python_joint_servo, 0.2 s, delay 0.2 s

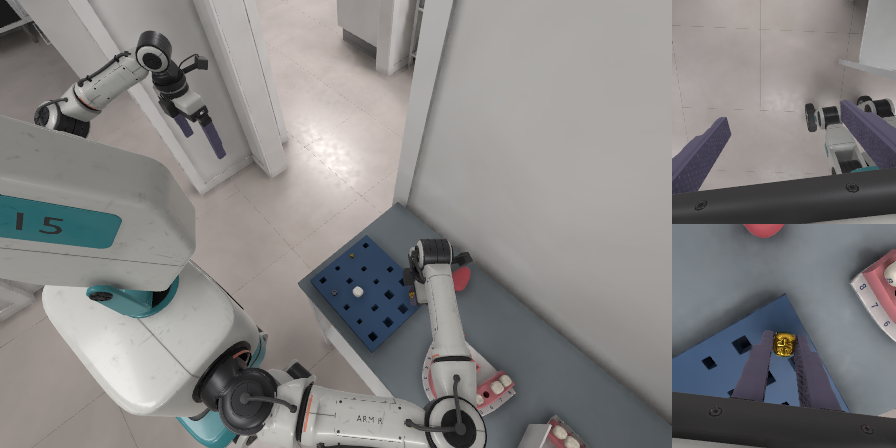R joints 87 62 -89 100 -91 89 87, 460 -336 915, 0 0 -100, -76 -66 0, 25. L joints 124 61 -93 101 112 -113 43, 400 330 1145, 0 0 -100, 0 -100 0, 128. Torso joints 364. Base. Camera 131 -388 1786, 37 35 -86, 62 -78 -5
right.servo_j([1.523, 1.086, -1.555, 1.753, -1.597, 1.547, 1.523])
right.gripper.move(0.025)
left.servo_j([2.165, 1.072, -1.628, 1.756, 1.954, -1.968, 0.754])
left.gripper.move(0.128)
torso.move(0.364)
base.move(0.000, 0.000, 0.000)

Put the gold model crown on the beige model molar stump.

right.servo_j([1.574, 1.196, -1.511, 1.795, -1.556, 1.627, 1.201])
right.gripper.move(0.020)
